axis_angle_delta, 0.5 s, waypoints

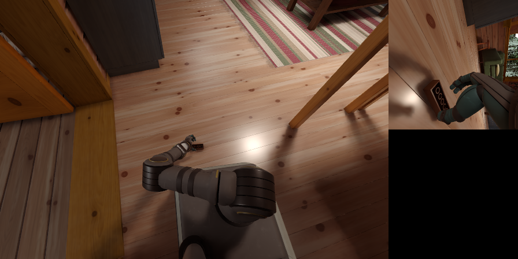R 427 90 46, -2 -50 -87, 100 -5 0, 50, tips 13 8 105, 20 71 106, 6 70 105. Base. Head -8 60. Camera 6 150 969, 49 -7 -87, -14 -99 0

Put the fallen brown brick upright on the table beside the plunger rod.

position: -0.2 -0.2 -2.6; rotation: 0.36 0.11 -0.93 0.4; gripper: 5.0; thumb: 0.0 0.0 0.0; index: 0.1 0.0 0.0; middle: 0.0 -0.1 0.0
base: -0.1 0.0 0.0
head: 0.3 0.0
